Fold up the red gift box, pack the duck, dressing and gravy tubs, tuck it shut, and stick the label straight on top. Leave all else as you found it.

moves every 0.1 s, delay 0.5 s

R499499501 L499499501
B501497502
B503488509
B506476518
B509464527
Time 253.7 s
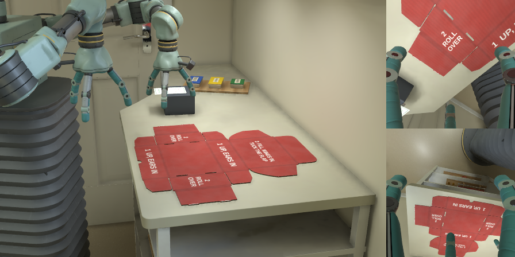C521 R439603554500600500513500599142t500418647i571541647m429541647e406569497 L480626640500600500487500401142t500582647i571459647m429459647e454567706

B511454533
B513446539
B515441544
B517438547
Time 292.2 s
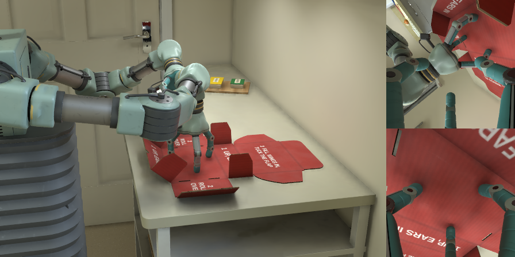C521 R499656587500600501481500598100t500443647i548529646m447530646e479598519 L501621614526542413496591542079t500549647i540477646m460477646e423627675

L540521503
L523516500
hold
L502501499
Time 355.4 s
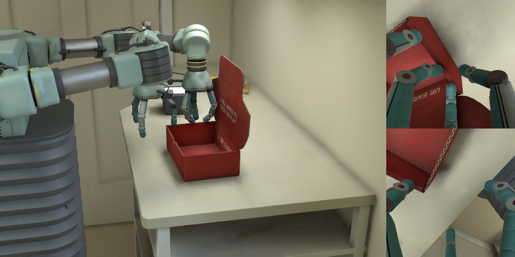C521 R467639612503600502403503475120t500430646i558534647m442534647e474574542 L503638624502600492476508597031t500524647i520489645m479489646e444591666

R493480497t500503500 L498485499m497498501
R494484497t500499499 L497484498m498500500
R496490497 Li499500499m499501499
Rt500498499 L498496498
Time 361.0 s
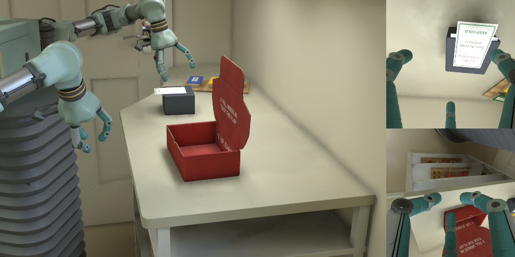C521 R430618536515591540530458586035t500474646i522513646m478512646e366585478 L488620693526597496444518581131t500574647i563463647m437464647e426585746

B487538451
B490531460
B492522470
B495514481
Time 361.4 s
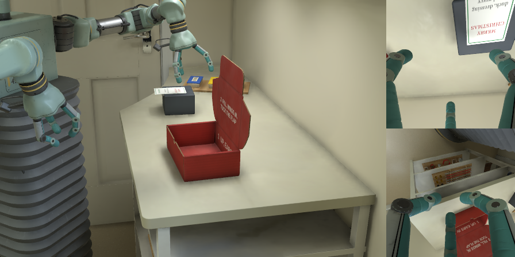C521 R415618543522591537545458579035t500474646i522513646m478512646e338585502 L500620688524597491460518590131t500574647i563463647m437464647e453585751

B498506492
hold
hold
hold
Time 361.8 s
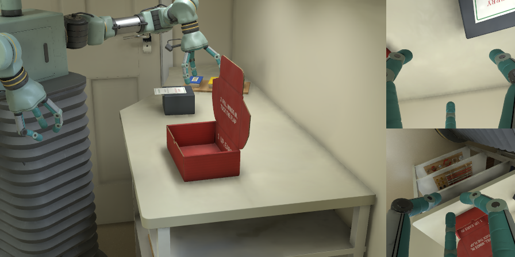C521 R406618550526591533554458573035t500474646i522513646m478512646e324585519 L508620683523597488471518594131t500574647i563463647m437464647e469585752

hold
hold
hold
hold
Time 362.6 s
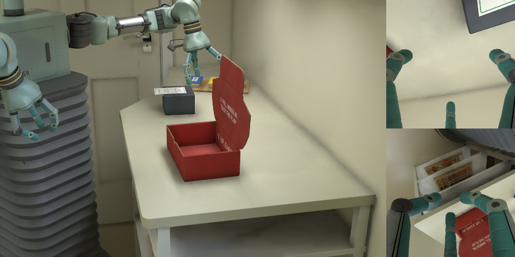C521 R404618551526591533555458572035t500474646i522513646m478512646e322585521 L508620682523597488472518594131t500574647i563463647m437464647e470585752

L496504563501499498500
L496504569501499498500
L496505571501498498500
L496505570501498497500
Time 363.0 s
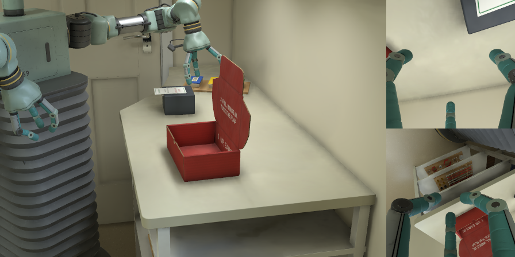C521 R405618550526591533555457572035t500474646i522513646m478512646e322585521 L508620686523597488472518594131t500574647i563463647m437464647e468584755

L496505570e449490529
L496504570501499497500e452494524
L496504570501498498500
L495505570502498498500
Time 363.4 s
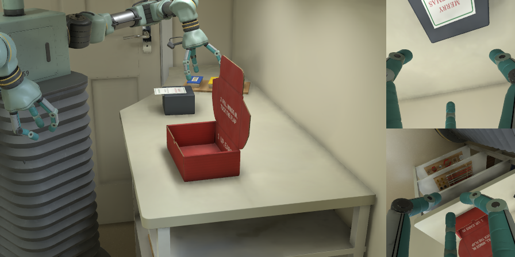C521 R404618551526591533555458572035t500474646i522513646m478512646e322585521 L508622709526596489471518594131t500574647i563463647m437464647e451579771

L495505570502498498500
L496505570501499497500
L496505570501498497500e471502508
L496507570e477505506
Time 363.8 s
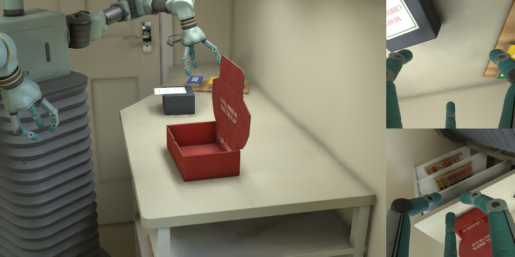C521 R404618551526591533555458572035t500474646i522513646m478512646e323585521 L507625734529595491470518594131t500574647i563463647m437464647e433576780

L496511566502498498500
L497519550
L497525531
L498520513
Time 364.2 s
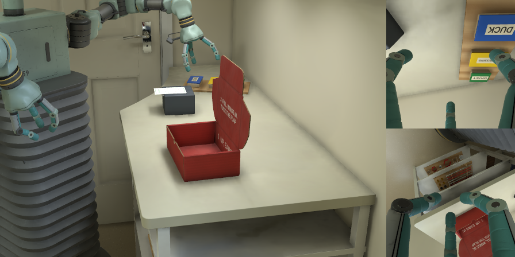C521 R404618551526591533555458572035t500474646i522513646m478512646e323585521 L506627759532595492469518593131t500574647i563463647m437464647e420575784

hold
hold
hold
L498498500
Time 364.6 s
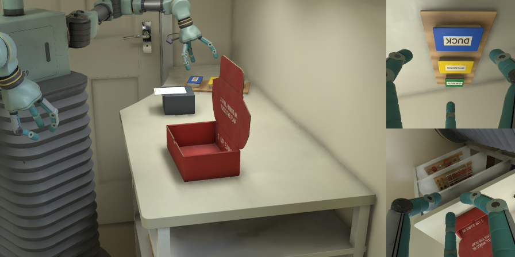C521 R404618551526591533555458572035t500474646i522513646m478512646e323585521 L506633778533594494468517593131t500574647i563463647m437464647e416577785

hold
L504505500
L513515499
L516524499500501499500
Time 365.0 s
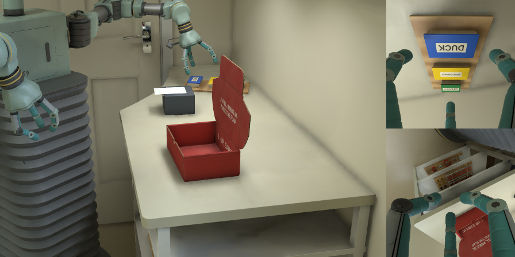C521 R405618551526591533555458572035t500474646i522513646m478512646e323585521 L505636779533594494468517593131t500574647i563463647m437464647e415578786

L511529499
L503526500e505514500
L498521500
L497513500
hold
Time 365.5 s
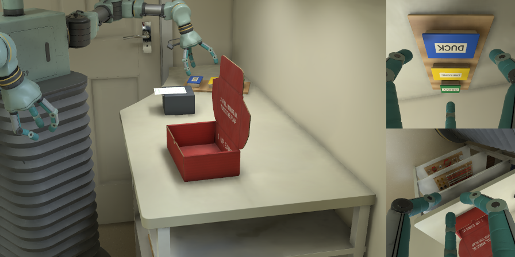C521 R404618551526591533555458572035t500474646i522513646m478512646e323585521 L509641779533594494468517593131t500574647i563463647m437464647e419580785

hold
L499499500
hold
hold
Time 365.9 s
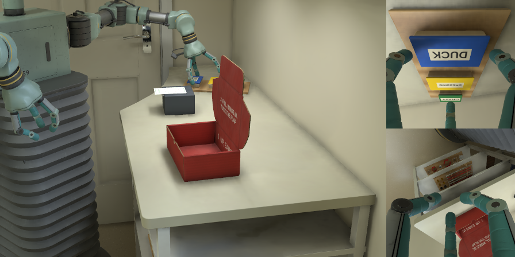C521 R405618551526591533555458572035t500474646i522513646m478512646e322585521 L510649779534594494469517593131t500574647i563463647m437464647e420584785

hold
Lt500493500i496502500m504502500
L498498500t500486500i490506500m511506500
L497499500i490506500
Lt500500501i498501501m502501501
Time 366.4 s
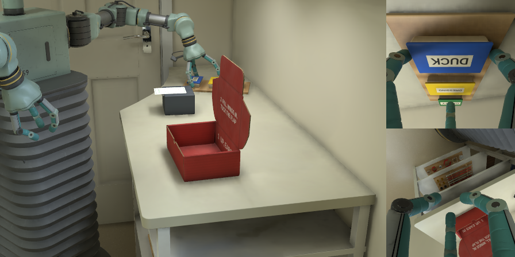C521 R405618551526591533555458572035t500474646i522513646m478512646e323585521 L510650779534594494469517593131t500574647i563463647m437464647e420584785

Lt500498501i494504502m505503502
L498498500t500492501i487509502m512507502
L498495500t500486500i482511500m517510500
L498490500t500485500i483512499m515509499
L498481500t500483499i483515498m511507498
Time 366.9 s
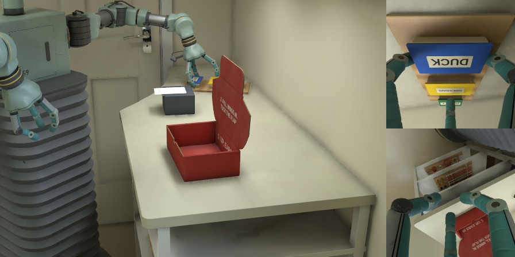C521 R405618551526591533555458572035t500474646i522513646m478512646e323585521 L509650779534594494469517593114t500565647i556466647m445468647e420584785

L498471499t500487499i490516499m503502499
L498458497t500491500i495515500m496497500
L497450490500502500500t500494500i498513500m491495500e500482499
L493456471500506500500t500495500i499511500m490494500e499485499
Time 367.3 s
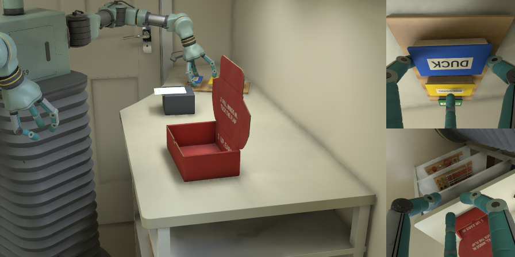C521 R405618551526591533555458572035t500474646i522513646m478512646e323585521 L509649779534594494469517593097t500562647i550465647m460477648e419584785

L488469450500511500500t500496500i498508500m491495500e497492500
L484482434500515500500t500496501i497506501m493496500
L483490428500516500500t500497501i497504501m495497500
L483495427500516500500
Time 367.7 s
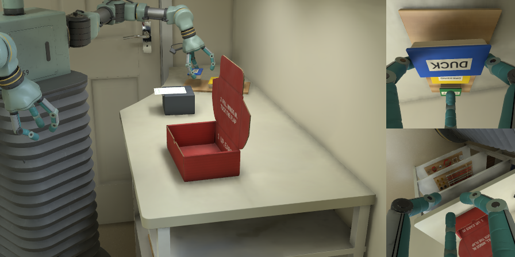C521 R405618551526591533555458572035t500474646i522513646m478512646e323585521 L509637778534594494469517594098t500562646i552466647m460477647e418579785

L483496426499516500500t500497500i497503500e516501496
L483496426499517500500t500496500i494505501m501500500e521503495
L483496426499517501500t500493500i490508501m505503500e528505493
L483495427500517500500t500491500i487509501m508504500e535504489
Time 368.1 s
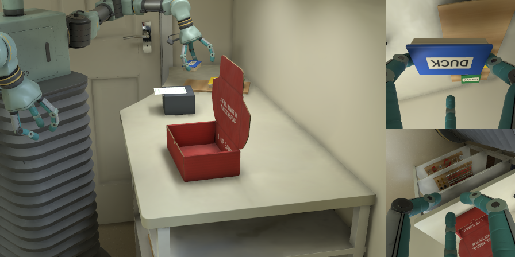C521 R405618551526591533555458572035t500474646i522513646m478512646e323585521 L504629758533594490484517597107t500563647i556467646m451472647e418576785

L483495427500516500500t500490500i487510500m508505500e540504486
L483495427500516500500t500491500i490510500m504502500e546507482
L483495427499516501500t500494500i495509500m498499500
L483495427499516501500t500495501i497508501m495497500
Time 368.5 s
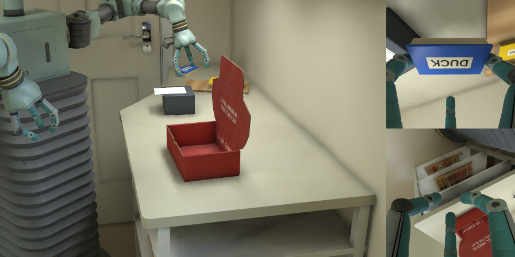C521 R404618551526591533555458572035t500474646i522513646m478512646e323585521 L499628732530594483503517599106t500563647i555467647m451472647e424577783

L483496427499516500500t500496501i499507501m494497500
L483496427500516500500t500497501m495497500
L483496427500517500500t500497500i498505500m496498500
L484495426500517500500t500497500i497504500m497498500
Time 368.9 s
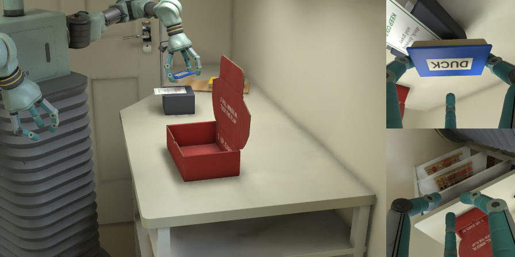C521 R405618551526591533555458572035t500474646i522513646m478512646e323585521 L492627702525594477525517595101t500562646i553466646m456475647e439579777

L485496426499516500500
L491497426499514500500t500495501i493506501m502501500e552509430
L499500427499511500500t500492501i489508501m506504500
L508502427500509500500t500490501i487509501m508505500
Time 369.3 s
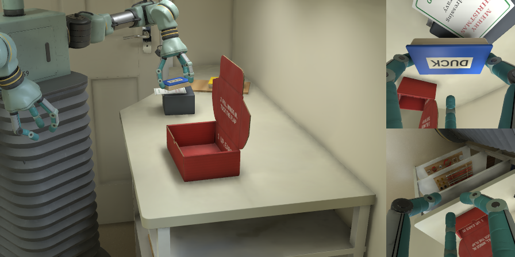C521 R405618551526591533555458572035t500474646i522513646m478512646e323585521 L487626680521594473541517590107t500563647i555467647m451472647e460582763

L513503427500507500500t500490500m507504500
L517503427500506500500t500492500i491510500m502501500
L519502428499505499500t500494500i495509500m497498500
L521500429499505499500t500496500i497508500m495497500
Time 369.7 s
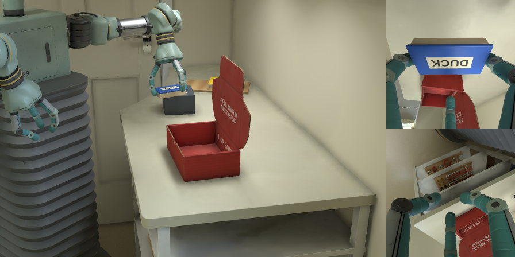C521 R404618551526591533555458572035t500474646i522513646m478512646e323586521 L484626653516594469556517581106t500563647i554467647m452472647e478586740

L522499430499505499500t500496500i499507500m494497500
L523498430500505500500t500497500
L523498430500505500500i498505501m496498500
L524497429499505499500i497504501
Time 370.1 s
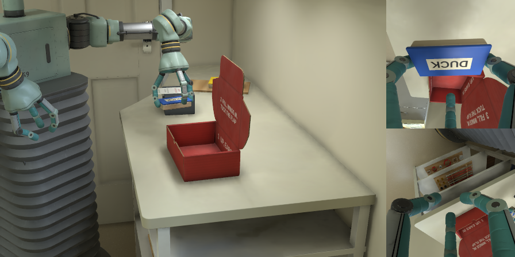C521 R404618550526591533555458572035t500474646i522513646m478512646e323586521 L489627627513594469562517576101t500562647i552466647m457475647e488588714

L523498430499506499500t500498501i497503501m497498500
L523499432499505499500t500496501i493505501m501500500
L523501436499505499500t500492501i488508501m507504500
L521507451t500487500i484511500m512507499
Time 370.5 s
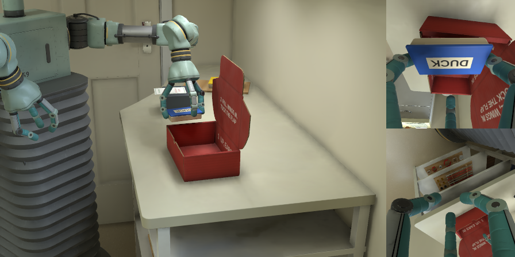C521 R404618550526591533555458572035t500474646i522513646m478512646e322586521 L498628599510594468567517572107t500563646i556467646m450472647e489587689

L517513469499502499500t500486500i483513500m513507499
L512513486t500489500i489512500m505503500
Lt500493500i494512500m497498500
Lt500495500i497511500m492496500
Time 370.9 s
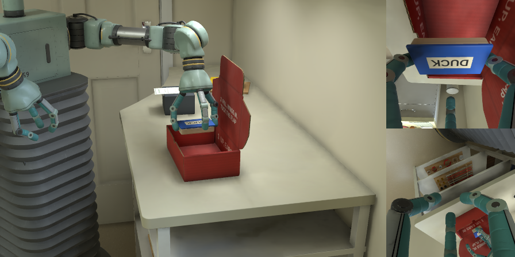C521 R404618550526591533555458572035t500474646i522513646m478512646e322586521 L505628577508594467572517568106t500563647i554467647m451472647e484585664

L500498503500500500500t500496500i499509500m492495500
Lt500496500i499507500m493496500
Lt500496500i498505500m495497500
L499499501t500497501i497504501m496498500
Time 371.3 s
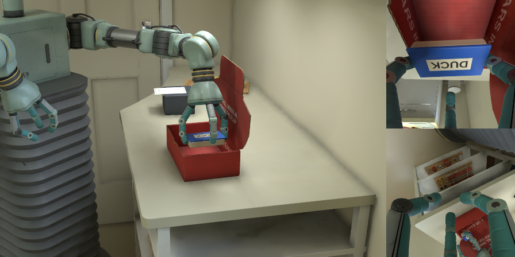C521 R404618550526590533555457572035t500474646i522513646m478512646e322586521 L510632568508594467573517566097t500562647i551465647m460477647e479586653

L500506502i497503501m497498500
L502515502
L502527503t500496500i494504501m501500500
L501534502t500492500i489508501m506504500
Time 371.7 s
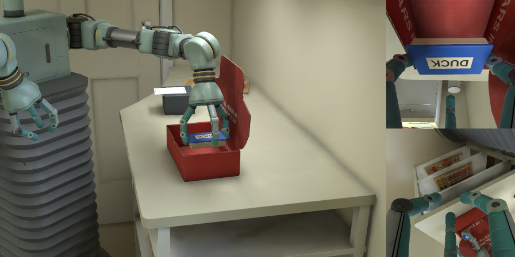C521 R404618550526590533555457572035t500474646i522513646m478512646e322586521 L510632568508594467573517566106t500563646i555467646m451472647e479586653

L499536502t500489500i485511501m511507500
L499532502t500488500i485512500m510506500
L499524502t500491500i490511500m504502500
L499517502t500493500i494510500m497498500
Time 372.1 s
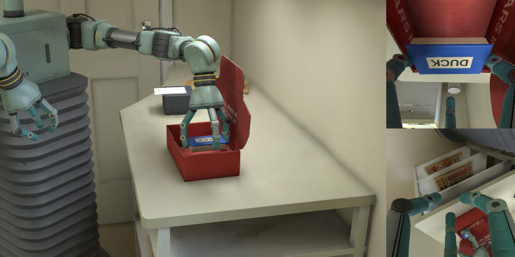C521 R404618550526590533555457572035t500474646i522513646m478512646e322586521 L510637568508594467573517566109t500563647i555467646m449470647e479589653

L500509502t500495500i497509500m494496500
Lt500496500i499508500m493496500
Lt500497501i498506501m494497500
L499498502i498505501m496498500
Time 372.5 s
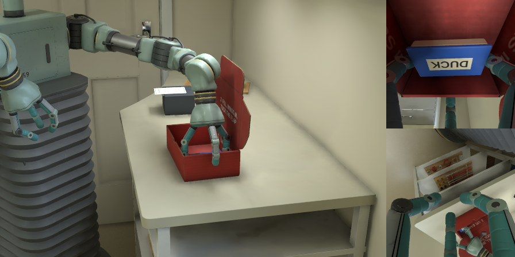C521 R404618550526590533555457572035t500474646i522513646m478512646e322586521 L510649568508594467573517566098t500562647i551466647m459476647e478596653

Lt500497501i497504501m497498500
Lt500498500i497503500
Lt500499500i499501500m500500499
Lt500501500i500499500m501501500
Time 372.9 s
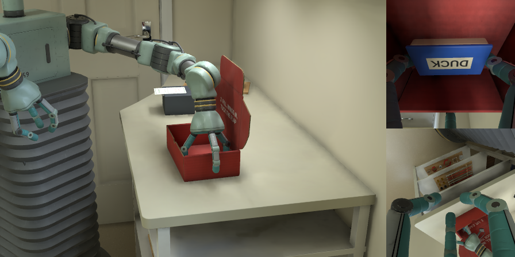C521 R404618550526590533555457572035t500474646i522513646m478512646e322586521 L511652568508594467573517566106t500563646i555467646m452472647e478598653

Lt500502500i502499500m499500500
Lt500503500i503499500m498499501
Lt500504499i504498500m496498500
Lt500509500i508496500m489494500
Lt500508500m488493500
Lt500505500i503499500
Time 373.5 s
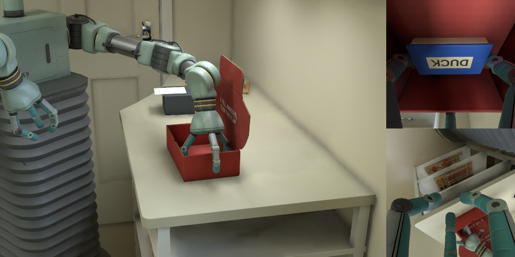C521 R404618550526590533555457572035t500474646i522513646m478512646e322586521 L511652568508594467573517566109t500565647i556466646m450471647e478598653

Lm496497499
hold
hold
hold
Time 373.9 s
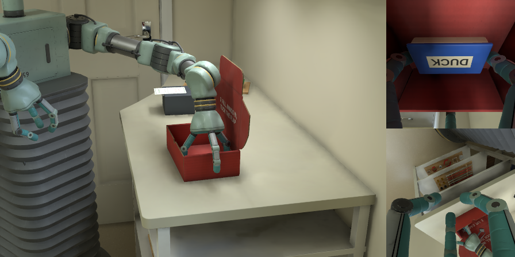C521 R404618550526590533555457572035t500474646i522513646m478512646e322586521 L511652568508594467573517566124t500571646i562463646m443467647e478598653

L499497502t500499500
L499494502
L499485502
L499473502
L497458504
L494446506
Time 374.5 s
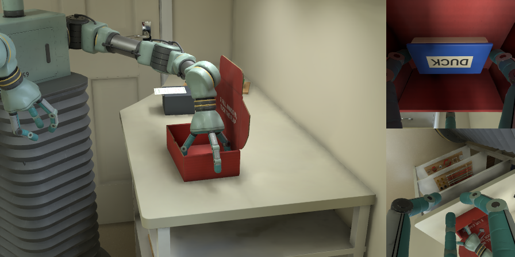C521 R404618550526590533555457572035t500474646i522513646m478512646e322586521 L510652568508594467573517566132t500574646i564463646m436463647e478598653

L484445517
L474451531
L470467551500498500500
L472481565500496500500
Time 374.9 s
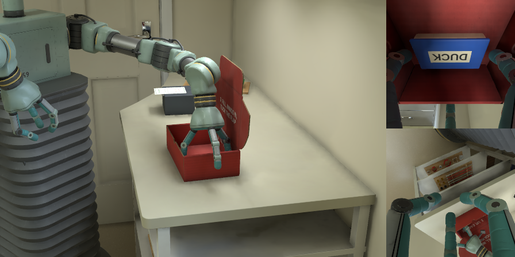C521 R404618550526590533555457572035t500474646i522513646m478512646e322586521 L510646568508594467573517566131t500573646i564463646m436463646e479593654

L476492574500494501500
L478497577500494501500
L479499578500494501500
L479500578500494501500
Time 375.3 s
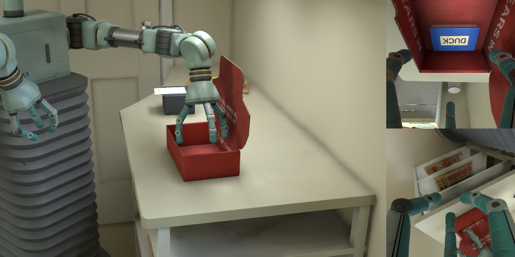C521 R404618550526590534555457572035t500474646i522513646m478512646e322586521 L505628574509594467573517566131t500573646i563463646m436463646e484585665

L478500577500494501500
L479499577500494500500
L479499577501494500500
L479499577501494501500
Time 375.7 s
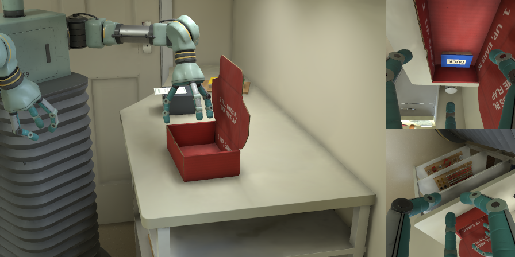C521 R404618551526590533555457572035t500474646i522513646m478512646e322586521 L497625599511594467568517571131t500573646i563463646m436463646e489586691

L481499577501493501500
L484500577500493501500
L496500577500490500500
L508500576500488500500
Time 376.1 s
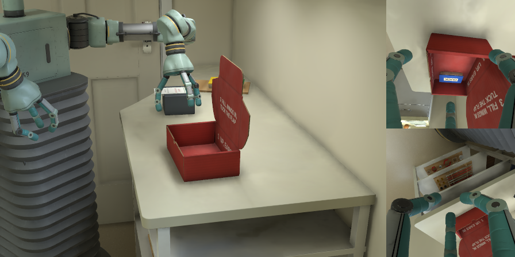C521 R404618550526590533555457572035t500474646i522513646m478512646e322586521 L490625626514593467563517576131t500573646i563463646m436463646e487587717

L518500575500485500500
L524501573500484500500
L526501573500484500500
L526501573500484500500
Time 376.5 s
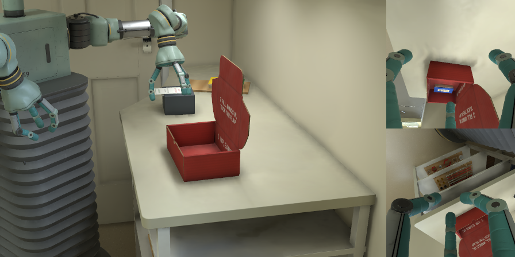C521 R404618551526590533555457572035t500474646i522513646m478512646e322586521 L484625653516594469556517581131t500573646i563463646m436463646e476586743

L526500573500484499500
L526500573500484499500
L526500573500484499500e462492521
L526500573500484500500e469497516
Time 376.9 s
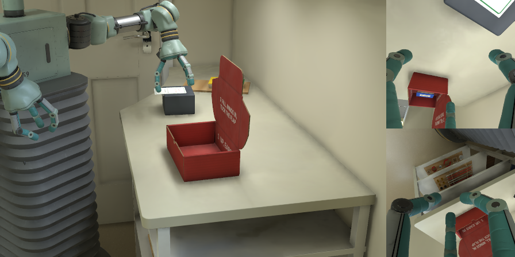C521 R404618551526591533555457572035t500474646i522513646m478512646e323586521 L492626682522593472539518590131t500573646i563463646m436463646e458582765

L526501572500483499500
L526501572500483499500
L526501573501483499500
L525500573500484500500
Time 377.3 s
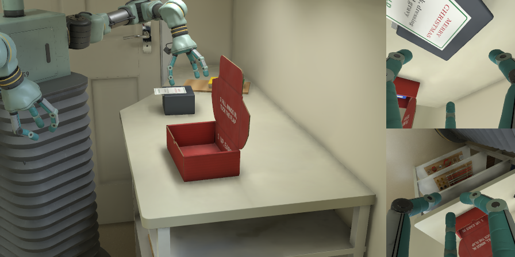C521 R404618551526591533555457572035t500474646i522513646m478512646e323586521 L502626708528593476521518596131t500573646i563463646m436463646e441578776

L526500573500484499500e498501501
L526500572500484499500e503502499
L526502572501484499500e509504497
L525504570501484499500
